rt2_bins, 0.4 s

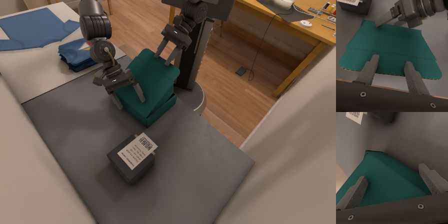R 682 -69 77, 25 60 -76, 31 -80 -52, 98. L 503 -14 187, 64 -29 -71, -41 -91 0, 50. Base. Camera 1035 168 625, -56 -13 -82, -36 93 10

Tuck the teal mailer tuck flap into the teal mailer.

0 126 131 128 131 133 128 43 108 125 129 125 119 133 139 128 128 128
